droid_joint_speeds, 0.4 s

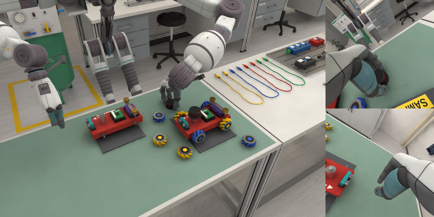R joints 77 92 -66 129 51 -54 57, 565 -437 134, -1 1 -100, 100 -10 -1, 4, tips 21 41 154, 24 76 155, 8 54 93. L joints 102 29 -97 95 -70 93 65, 563 52 21, 0 1 -100, 100 -1 0, 48, tips 21 -20 153, 34 -86 155, 9 -91 154. Torso joints 452. Base. Camera 1369 -455 780, -67 38 -64, 50 86 -1

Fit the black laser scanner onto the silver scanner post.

[0.00, 0.01, 0.00, 0.00, 0.00, 0.00, 0.00, 0.97, 0.000, 0.000, 0.000, 0.000, 0.000, 0.000, 0.000, 0.000, 0.000, 0.04, 0.01, 0.01, 0.03, 0.03, 0.01, 0.03, 0.77, 0.011, -0.104, -0.039, -0.006, 0.048, -0.016, -0.002, 0.048, -0.018, -0.001, 0.000, 0.000, 0.000]
